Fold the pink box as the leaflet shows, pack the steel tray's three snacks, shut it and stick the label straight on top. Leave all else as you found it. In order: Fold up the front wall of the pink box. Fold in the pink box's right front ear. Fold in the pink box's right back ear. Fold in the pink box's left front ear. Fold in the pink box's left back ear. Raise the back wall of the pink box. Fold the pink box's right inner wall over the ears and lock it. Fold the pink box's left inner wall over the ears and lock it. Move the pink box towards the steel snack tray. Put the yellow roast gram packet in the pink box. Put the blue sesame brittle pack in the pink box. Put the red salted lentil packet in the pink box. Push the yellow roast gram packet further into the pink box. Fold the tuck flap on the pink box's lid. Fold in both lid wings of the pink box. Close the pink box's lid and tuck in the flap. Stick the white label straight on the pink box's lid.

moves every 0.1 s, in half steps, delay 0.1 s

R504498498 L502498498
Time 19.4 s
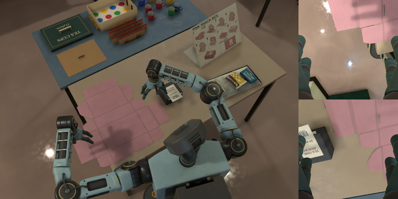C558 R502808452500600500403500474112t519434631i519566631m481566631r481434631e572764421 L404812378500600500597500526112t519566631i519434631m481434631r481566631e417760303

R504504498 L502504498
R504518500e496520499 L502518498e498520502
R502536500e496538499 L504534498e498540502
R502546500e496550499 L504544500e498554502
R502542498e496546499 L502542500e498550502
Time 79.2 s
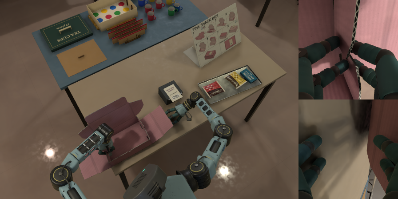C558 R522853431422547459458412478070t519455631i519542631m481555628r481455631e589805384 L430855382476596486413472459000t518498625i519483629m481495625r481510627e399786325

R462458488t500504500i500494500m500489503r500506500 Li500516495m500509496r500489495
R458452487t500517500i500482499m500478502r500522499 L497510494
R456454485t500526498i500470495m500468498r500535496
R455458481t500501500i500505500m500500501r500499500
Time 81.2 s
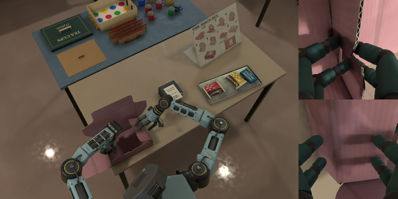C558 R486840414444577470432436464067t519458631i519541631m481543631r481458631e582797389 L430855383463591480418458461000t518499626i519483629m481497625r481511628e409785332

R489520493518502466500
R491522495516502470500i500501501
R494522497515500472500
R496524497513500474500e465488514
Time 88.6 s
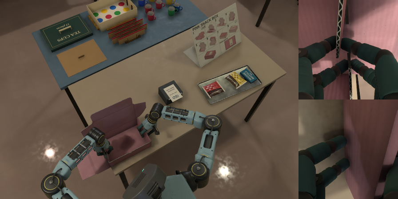C558 R488859413467593483418463456017t519491628i519524630m481523629r481495628e576798392 L429855382501600499410500457000t518496624i519482630m481496626r481510627e392788317

hold
R501512494496498502500 L500502498
R503520492497496504500 L498504498
R503520492
R503520494496498502500
hold
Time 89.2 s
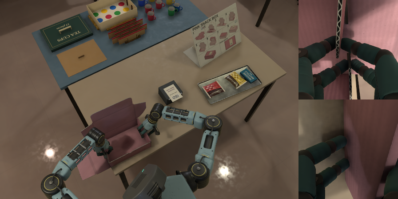C558 R488860413466592482419461455019t519491628i519526630m481523629r481495628e576798392 L429855382501600499410500457000t518496624i519482630m481496626r481510627e392788316

hold
Rr500506498
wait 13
R503512494500498496500t500502499i500494499m500494499r500509496 Lt500494496i500509498m500505498r500494498
R505508491503498490500t500507496i500484495m500484495r500517491 L500502500t500499500i500501500m500501500r500499500
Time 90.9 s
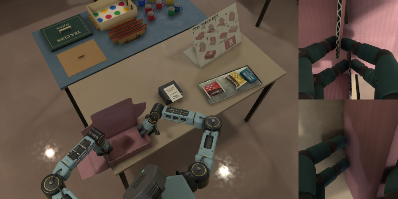C558 R488860413466592482419461456019t519491628i519526630m481524629r481495628e576798392 L429855382501600499410500457000t518496624i519482630m481496626r481510627e392788316

R505502491504500487500t500509495i500481494m500481494r500520489 L500500500t500502500i500498500m500498500r500502500
R505500491506500487500i500484495 L500494498t500504500i500496500m500496500r500504500
R503498494505500489500t500504499 L500476496t500504500i500496500m500496500r500504500
L500450496502500500500
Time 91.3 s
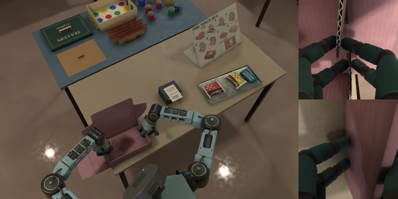C558 R488860412473595485416469455005t519497625i519518628m481518628r481497627e575797393 L429855382501600499410500457003t518499624i519479630m481493626r481513628e392788316

R501498496501500496500t500503499i500489497 L493422491503500496500t500511503i500499500m500496502r500503501
Rm500486495 L484408486507500489500t500510503i500503500m500496502r500500501
R502498498 L458414471513498474500t500509503i500506500
R502498498 L436436457519498459500t500507503i500504500m500495502r500501501e442500390
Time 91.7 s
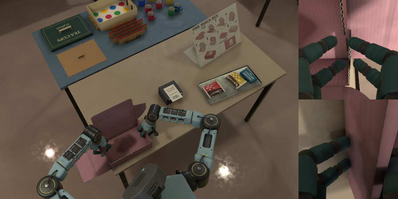C558 R489860412475596486415472455005t519496626i519518628m481519628r481498627e574797393 L427842381504600502410504457014t518509627i519478630m481489628r481515629e389784313

R506498501500500502500 L411472444527498442500t500507503i500502501m500494503r500503502
R513496504 L396504440534498433500t500507503
R521496509499500504500 L390536441537498427500m500496502r500503502
R526496513497500506500 L387554445537496427500t500503501m500497501
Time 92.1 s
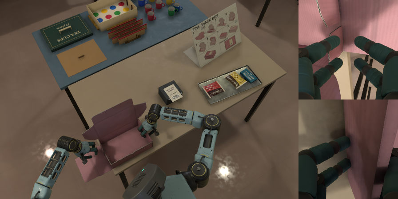C558 R490859412475596486416471455005t519496626i519518628m481519628r481498628e575797393 L414838373536592517418540460019t518517630i519481631m481483630r481517630e379787291

R526496513495500511500 L389566451538496429500
R524498511494500513500i500490496 L392570455536496431500r500501500
R515498506492500517500 L409566463533496442500
R508498503488500520500 L432560470527496454500
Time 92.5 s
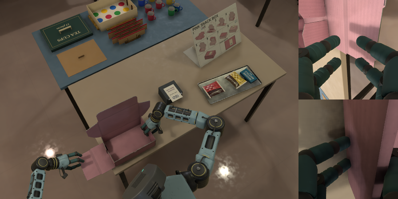C558 R494859414469594483417465456005t519496626i519517628m481519628r481498628e579797391 L395848365569563535444577471021t518518631i519481631m481481631r481519631e378797273

R504500501489500522500 L462552483517498472500e507530521
R504500501489500524500 L485542492e505522522
R504500500489500524500 L500526498503500496500e504510514
R504498500489500522500
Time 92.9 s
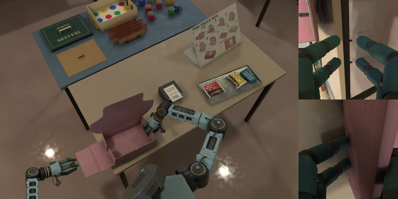C558 R494859415459588478422453458005t519496626i519517628m481519628r481498628e582798389 L388856362578547541459588478021t518519631i519481631m481481631r481519631e379803275

R504498500492500515500
hold
hold
hold
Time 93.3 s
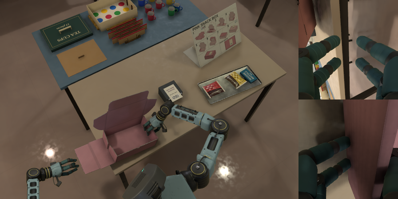C558 R494858415452584474426445461005t519496626i519517628m481519628r481498628e584799388 L389857362578547542459589478021t518519631i519481631m481481631r481519631e379804276

hold
hold
R504500498
hold
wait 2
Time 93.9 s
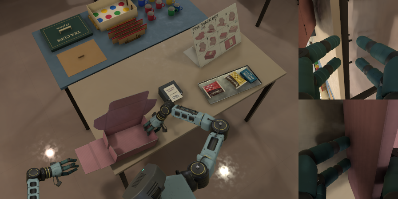C558 R494859415452584474426445461005t519496626i519517628m481519628r481498628e584799388 L389857362578547542459588478021t518519631i519481631m481481631r481519631e379804276

L524484501500498500500t500495500i500505500m500505500r500495500
L549470504500496500500
L567458506500494500500t500499500i500502500m500502500r500499500
L567458504t500495498i500508497m500509497r500492497
L547468502500496500500t500499500i500501500m500501500r500499500
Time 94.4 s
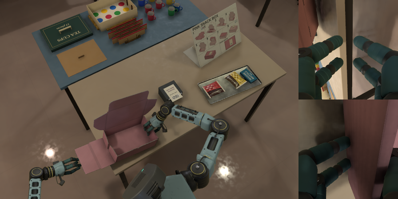C558 R494859415452584474426445461005t519496626i519517628m481519628r481498628e584799388 L395854363577547543459588477013t518515631i519485631m481485631r481515631e379802272

hold
L508494499
Lr500501501
Rm500485494
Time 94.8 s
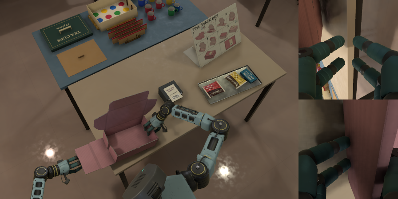C558 R494859415452584474426445461005t519496626i519517628m481519628r481498628e584799388 L401850364576547544459588476011t518514631i519487631m481487631r481514631e379800269

hold
R500498496506498487500 Lt500512500i500487500m500488500r500512500
R495498493520496463500 Lt500524500i500476500m500476500r500523500
R489496489533494442500e434468536 Lt500526500i500473500m500473500r500526500
R484496488542494428500 Lm500476499
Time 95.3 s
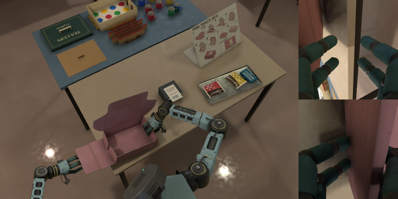C558 R494859414462590478421456457005t519496626i519517628m481518628r481497628e583799389 L401850364576547544459588476040t518529631i519473631m481473632r481527632e379800269

R484496488545496424500m500487496r500519488 L498500496m500482498
R487500490547498422500i500492497m500488496r500520487 L493500493m500488499
R489502491547498422500i500493498m500490497r500521486 L491500493m500492499
R489506491547498422500 L493502495m500496499
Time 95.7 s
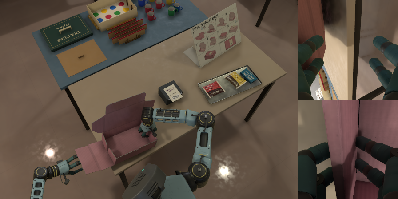C558 R493859413505600502414505450005t519494627i519515627m481516627r481496629e567793396 L400850363576547544459588477067t518541631i519458631m481453630r481541631e379800269

R491508493540500435500i500495500m500492498r500522485 L502500502m500499500
R496508497527500458500t500508496i500496500m500493499r500523484 L513498506m500501500
Ri500497500m500494499 L524490511m500502500
L530482514m500502500
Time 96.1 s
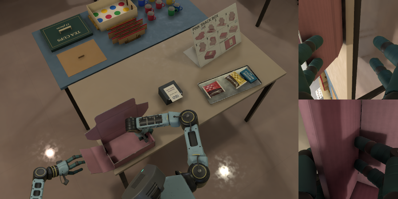C558 R491859412537590521422543455006t519493627i519515626m481515626r481495629e547791398 L400850363577547544460588476067t518541631i519458631m481453630r481541631e379800269

R506508499 L534474518
Rt500508495r500523483 L537468520m500502501
Ri500497501 L539466521
Ri500498501m500494500r500524483 L541464523m500501501
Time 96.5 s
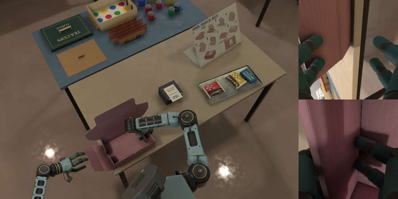C558 R491859413538590522422543455006t519493627i519515626m481515626r481495629e545791397 L405846366576547544460588476067t518541631i519458631m481457631r481542631e379800269

L545464525
L548468526e498492516
L552472528m500499500e498492518
L556476529
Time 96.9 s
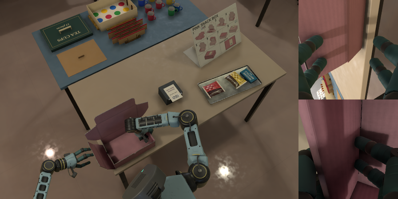C558 R492859413537590522422543455006t519493627i519515626m481516626r481495629e546791397 L412841370576547544459588476067t518541631i519458631m481459631r481542631e378799271

L556480531500500502500
L558484531499500504500m500498500
Rt500509495m500494500r500524481 L556488531495500509500
L556492529494500513500
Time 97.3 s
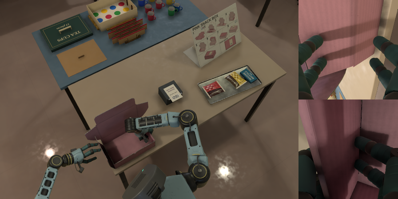C558 R492859413537590522422543455006t519493627i519515626m481516626r481495629e545791397 L421838376576548544458588476067t518541631i519458631m481459631r481542631e378798275

L554498530488500520500m500498500
L552502528485500526500m500498500
Ri500499502m500495501r500525482 L548508526482500532500e506472564
L543510523480500537500e508464567
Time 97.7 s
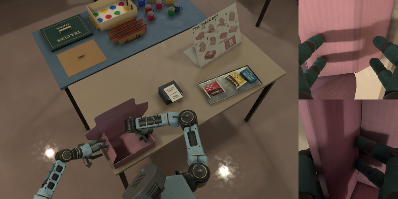C558 R492859413538590522422543455006t519493627i519515626m481516626r481495629e545791397 L430838380570560540449580470067t518541631i519458631m481458631r481542631e378797282

L534512518479500539500e510458565
L528516513479500539500
Rr500525480 L519518510478500537500
L515520508478500535500
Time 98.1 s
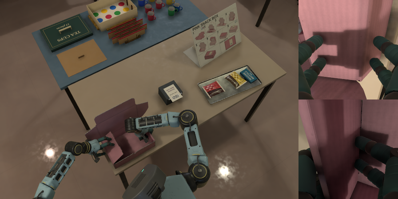C558 R492859413537590522422543455006t519493627i519516627m481516626r481495629e545791397 L435840383555577532433564461067t518541631i519458631m481458631r481542631e380791292

L511520507480500533500
L509520505482500530500
Rt500510494m500495501r500526480 L506522503485500528500
L504524501487500526500m500501500
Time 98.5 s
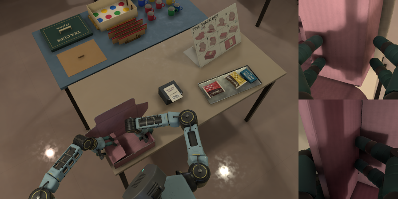C558 R492859413537590522422543455006t519493627i519516627m481516626r481496629e545791397 L437844384540589523423546455068t518541631i519458631m481457631r481542631e383787302

L502520500490500519500
L500512500494500513500i500501500
hold
Rm500495501
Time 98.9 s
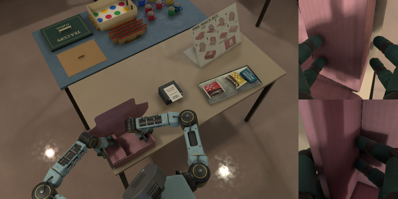C558 R492859413537590522422543455006t519493627i519516627m481516627r481496629e546791397 L437847384530594518419535453068t518541631i519457631m481457631r481542631e385785307

Lm500502500
Li500502500
Rt500511493i500495500m500492500r500528477 L502502498t500495500i500506500m500506500r500496500
Rt500513492i500492499m500490498r500530474 L505508493497498504500
L508516487495498509500t500495500r500495500
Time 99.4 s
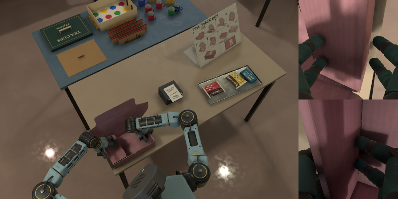C558 R492859413537590522422543455006t519493627i519516627m481516627r481496629e546791397 L436847384530594517419534453064t518539631i519459631m481459631r481540631e386785307

L510522485492498513500t500495500i500505500m500505500r500495500
Rm500490499 L510522485492498513500t500495500i500500501m500499500r500495500
Rr500530474 L506520487492498513500t500495500i500499500m500499500r500495500
L505518489494500513500t500495500i500499500r500495500e512488519
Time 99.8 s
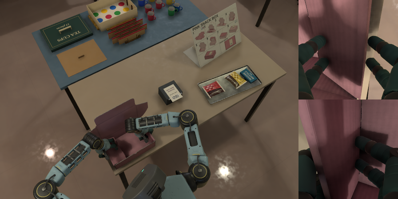C558 R492859412537590522422543454006t519493627i519516627m481516626r481496628e546791397 L438850382523596514417527451056t518533631i519462631m481462631r481535631e387784309

L501518492493500511500t500495500r500495500e510490515
L501516494495500509500t500495500r500495500e510494515
L499514494495500507500t500495500r500494500
R504508500500500498500 L499512494t500498500r500494500
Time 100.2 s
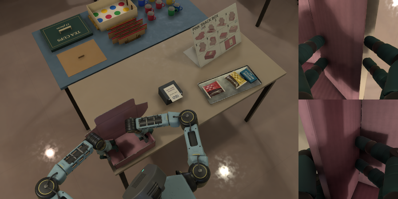C558 R492859412537590522422543454006t519494627i519516627m481516627r481496628e546791397 L438853381518598511416521450051t518528631i519460631m481461631r481530631e388783311

R504508500491500511500 L497512494t500501500r500494500
R506508499485500524500 L497512492500500500500t500499499i500502500m500502500r500498499
R508506499478500535500t500513491m500490499r500530473e563504500 L497512492502500498500t500493499i500510500m500510500r500492498
R510506499476500537500e570502497 L497512492503500496500t500493499
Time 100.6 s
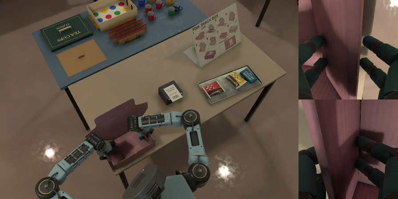C558 R492859412529594517419534452005t519494626i519516627m481517627r481497628e549792398 L437855380517598510416519449050t518526631i519460631m481461631r481525631e388783311

R510506499476500537500 L495512493505500493500r500493498
R508504499477500539500t500511493i500490497m500487497 L495512491505500491500t500497499i500508499m500507499r500493498
R508504499477498539500t500510494i500489496m500485496r500528475 L495512493507500489500t500497499i500508499m500507499r500493499
R508504501475498539500t500509495i500487496r500527476 L495510493507502489500t500496499i500508499m500508499r500493499
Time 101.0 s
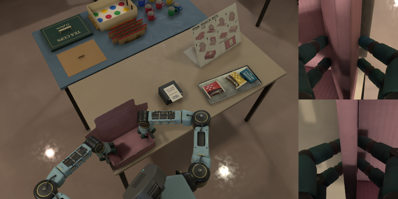C558 R492859412506600504414507449004t519497624i519518628m481519628r481499626e562792397 L436857379520597513417524450038t518520630i519467631m481467631r481520629e386785309

R508502501475498539500m500483495 L495510495507502489500i500509498m500509498r500493498
R508502499475500539500t500507496i500485495 L495508495505502489500t500493498i500513497m500513497r500489497
R508500499477500541500t500506497m500481494r500525478 L496506497505500491500t500492498i500515497m500514497r500488497
R506500499479500539500i500483494m500480493 L498502496t500492498i500514497m500513497r500488497
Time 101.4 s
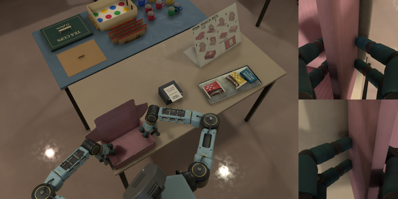C558 R493860412483598489416480450004t519499623i519519629m481520629r481501625e573795394 L435858378526595516418530451025t518515629i519474630m481475630r481514628e384787305

R504498500485498528500 L500498498t500494498m500511497r500488496
Rt500505497 Lt500494498i500514496m500513496r500488496
Ri500485494m500483494 Li500516495m500516495r500488496
Rm500483493 Lt500494498i500518494m500518494r500488495
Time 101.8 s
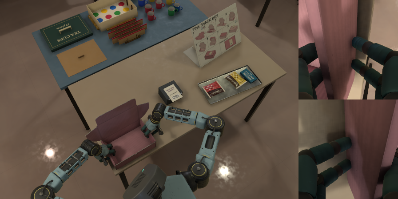C558 R493860412471594482419466451004t519498624i519518629m481518629r481498626e579797391 L435858378527595517419532451021t518511628i519474630m481475630r481511627e384787304

Li500519494m500519494r500487495
Lt500494498i500519494m500519494r500486494
Lt500493497i500518494r500485493
R500498498495500509500 Lt500492496r500484492
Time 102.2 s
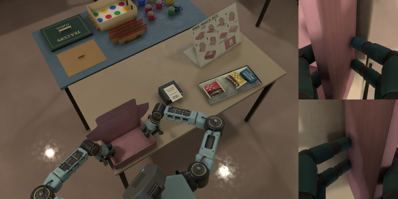C558 R493860412472594483419467451004t519498624i519518629m481518629r481499626e579797391 L435858378527595517419532451014t518510628i519480629m481481629r481510627e384787303

Lt500492496m500514495r500483491
Lt500492496i500513495m500513495r500482491
Rt500505498m500482493r500526479 L500500498503500494500t500491496i500515494m500514494r500481490
L498500498508500485500i500516494m500516494r500480489
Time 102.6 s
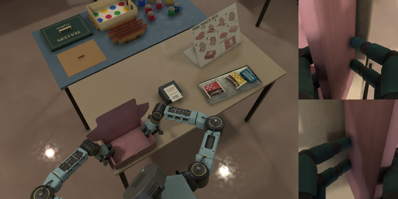C558 R493860412472594483419467452004t519498624i519518629m481518629r481499626e579797391 L435858378527595517419532451010t518509627i519482628m481483628r481509627e384787303

L498500496511502478500t500490495i500517493m500517493
Ri500485493 L498500496513502478500i500518493m500518492r500479488
Rr500526480 L500500498512502482500
hold
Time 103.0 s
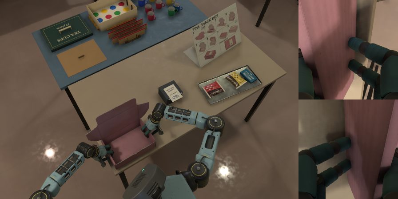C558 R493860412471594482419466452004t519498624i519517629m481518629r481498626e579797391 L435858378537590522422543453006t518507626i519485627m481485627r481507626e382790299

R502498498495498509500m500482492 L502498498r500480488
R502498498493498511500
hold
hold
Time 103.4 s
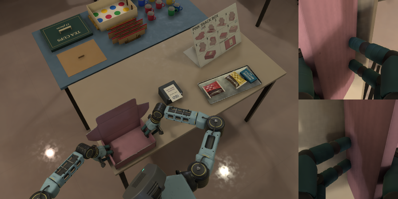C558 R493860412471594482420465452004t519497624i519517629m481518629r481498626e579797391 L435858378537590523423544454006t518507626i519485627m481486627r481507626e381790298

Rr500526480
Rt500505498i500484493 L500502498503500494500
L502508498501500496500
L501514496502502498500
L501516496500502500500
L500516496m500515493
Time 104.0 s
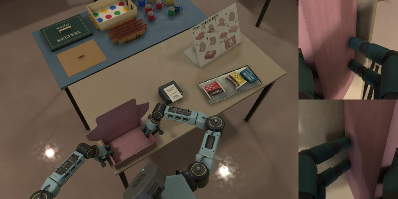C558 R493860412471594482420465452004t519497624i519517629m481518629r481498626e579797391 L435859378536590522423543453006t518507626i519485627m481485627r481507626e382791299

Rt500505498r500526481 L500514498i500516493
L500514498500502498500m500516493
hold
Lt500493497i500517493
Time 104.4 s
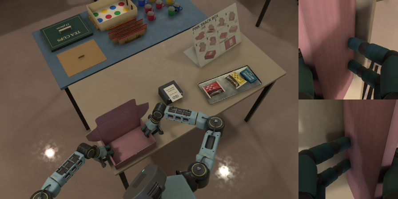C558 R493860412471594482420466452004t519497624i519517629m481518629r481498626e579797391 L435859378535591522422542453005t518506626i519485628m481485627r481506625e382791299

L500512498502500498500
Lt500492497i500518492m500518492r500483491
hold
Rt500504499i500485493m500483493r500525483 Lt500493496i500517492m500517492
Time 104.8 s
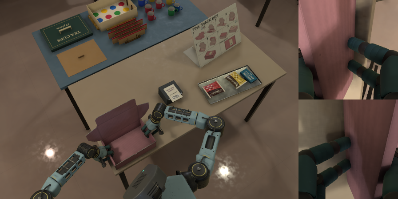C558 R493860412471594482420466452004t519497625i519517629m481518629r481498626e579797391 L435859378535591522422541453005t518506626i519485628m481485627r481506625e382791299

R500496498t500503500i500486494m500484494r500523484 L500508498500502500500t500494497i500516493m500516493r500484492
R502494498495500509500t500502500i500487494m500485494 L500502498498502502500i500515494m500515494r500485493
R502490498i500488495m500486494r500522485 L500494496497502504500t500495498i500514494m500514494r500486493
R501484496 L498486496497502506500
R503470496t500502500i500489495r500521486 L500470496m500514494e501480506
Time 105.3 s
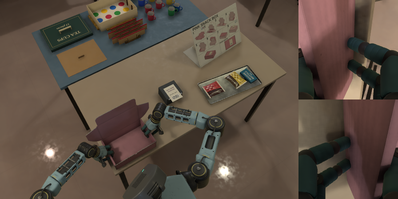C558 R494860412471594482419466452004t519497625i519517629m481518629r481498626e579797391 L435859378534592520421539453005t518506626i519484628m481485628r481506626e382790300

R503458496m500487494 L499460494499502504500i500514494m500513494r500487493e502474502
R504462498t500501500 L499464494
R502476498r500521487 Lt500496498
Rr500520487
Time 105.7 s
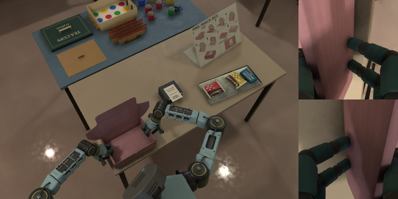C558 R494855412470594482420465452005t519497625i519518629m481518629r481498626e580796391 L435853377531593519420536453005t518506626i519484628m481485628r481506626e382786301

L498500498
hold
hold
R502494498497500506500 L500498496i500513494
R502484500r500520488e502484500 L500490496e500492502
